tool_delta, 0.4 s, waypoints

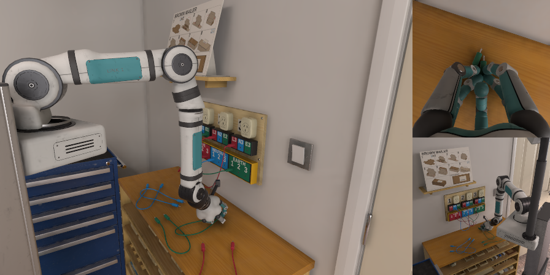R 58 580 923, 40 73 55, 13 55 -83, 17, tips 0 -18 147, 18 -6 147, 9 7 144, 12 -17 93, -3 -3 141. Camera 593, 0 26 97, 100 -2 0

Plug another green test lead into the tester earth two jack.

R502498497500500500485t500500500i499501500m488491491r500500500l514508488
